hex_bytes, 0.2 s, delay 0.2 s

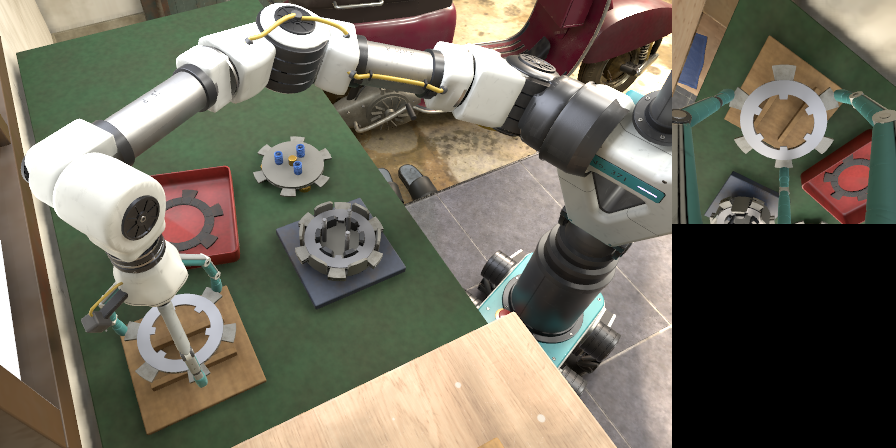R -209 703 323, 0 100 0, -49 1 87, 150, tips 0 -81 200, 70 41 200, -70 41 201. Camera 787, 1 81 59, 100 -2 0

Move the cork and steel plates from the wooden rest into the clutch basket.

60882D7897FF7FF71D3A8800800800800800800800800800
